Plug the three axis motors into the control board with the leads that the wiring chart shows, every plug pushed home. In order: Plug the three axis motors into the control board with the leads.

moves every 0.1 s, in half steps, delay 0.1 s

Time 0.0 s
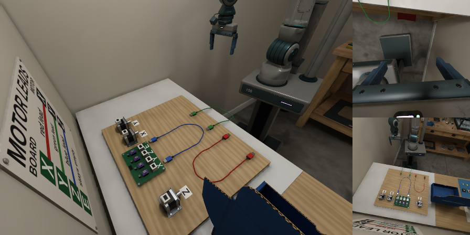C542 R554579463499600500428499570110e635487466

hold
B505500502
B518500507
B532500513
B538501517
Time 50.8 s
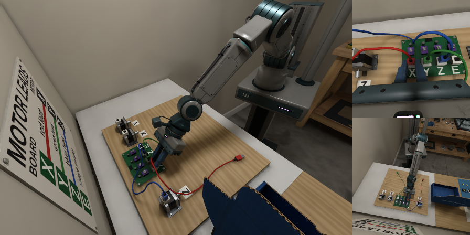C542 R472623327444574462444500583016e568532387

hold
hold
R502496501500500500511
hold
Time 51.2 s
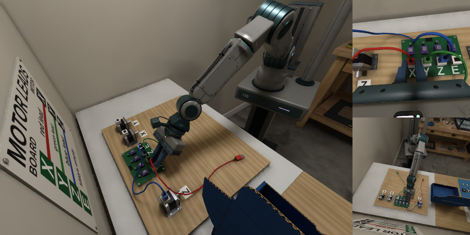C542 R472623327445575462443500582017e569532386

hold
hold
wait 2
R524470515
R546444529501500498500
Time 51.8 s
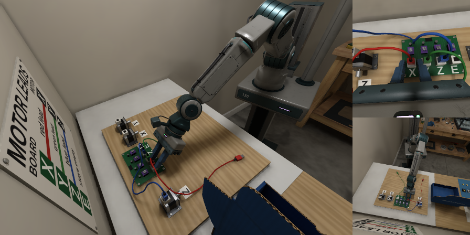C542 R472623327445575462443500582027e569532386

R561432531506502490500
R561448527515504479500
R560462517521506471500e569490465
R558468517522506469500e550502470
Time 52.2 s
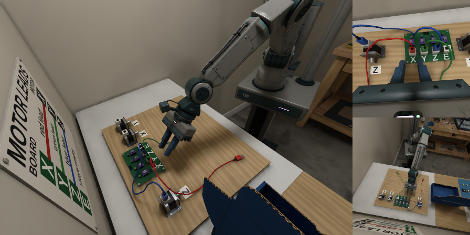C542 R483612333451580467444500583027e580521387

R557476514523506467500
R556482512523506467500
R559486508521508466500
R561490508521508466507
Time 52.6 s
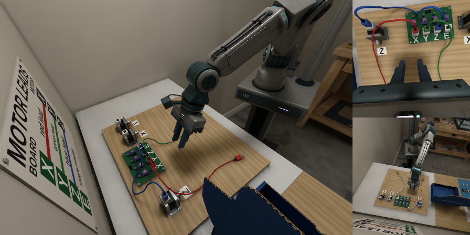C542 R496606335470593481448500585027e588521382

R561492505521506466500
R562496503520506465500
R562500503520506465500
R562502503520506465500
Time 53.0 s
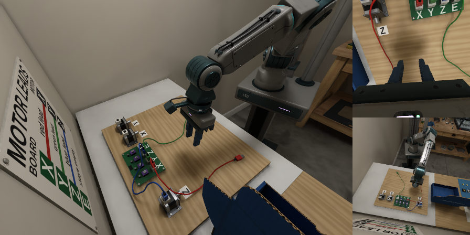C542 R510604336496600497453500588034e587525379

R563504501520506465500
R561506500518506464500
R560508502518506464500
R560510502518506464500
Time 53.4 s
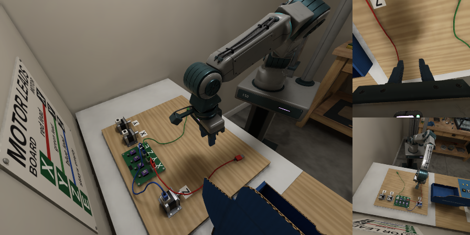C542 R521605337517598508456500590034e584529378

R559514499518506464500
R559516499515506465500
R558518498515506465500
R555520499515506465500
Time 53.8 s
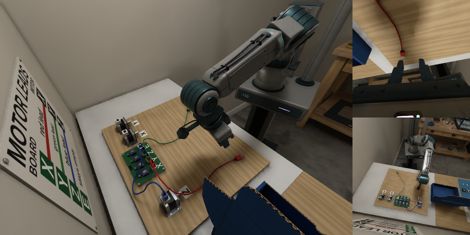C542 R534608336542589518460500592034e579536375

R553526498516506463500
R550532499515506465500
R543542499512504470500
R536548499508504476500
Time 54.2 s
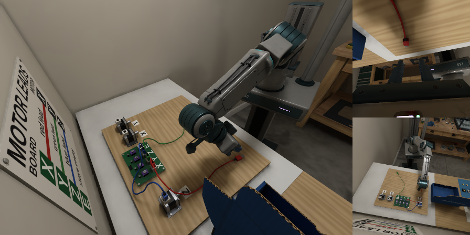C542 R545613336564573525464500593034e574545373

R522532499504504486500e484522499
hold
hold
hold
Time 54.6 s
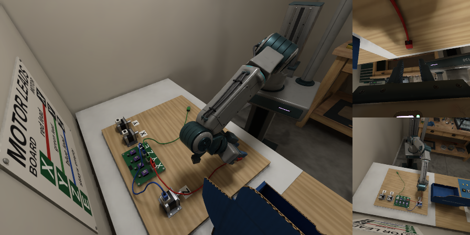C542 R550619336572564526466500594034e571551372

R502530497500496500494
R504556498500494500500
R504558498
R503540499
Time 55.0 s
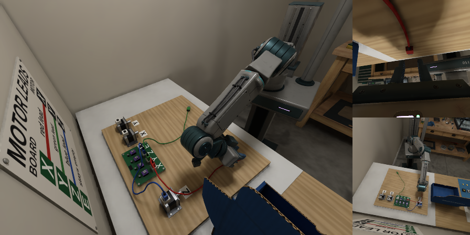C542 R550625335571564528464500593028e571555371

R502520501
R500508500
hold
R500500500500500500472
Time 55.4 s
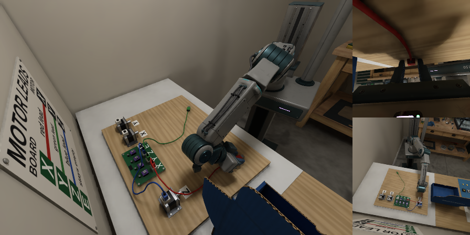C542 R550631335571564528464500593028e570558370

R500500500
hold
hold
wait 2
R480462506499500502500
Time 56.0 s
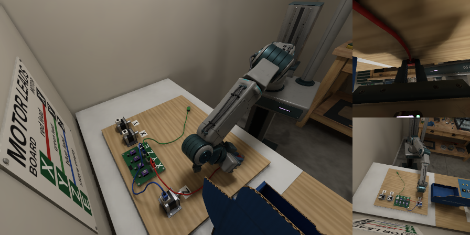C542 R550631335571564528464500593016e570558370

R458426511496498507500
R441410519491498518500
R436416524489496526500
R427422525486494534500
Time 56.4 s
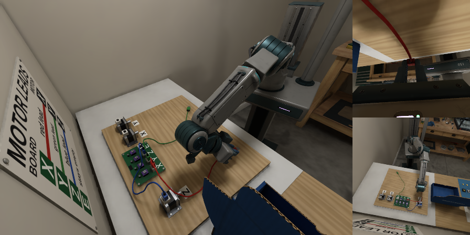C542 R543619337567569526463501593016e569551374

R421426528485494535500
R415432530484494537500e512442526
R412438528484494537500e509450527
R409442528482494536500e504456528
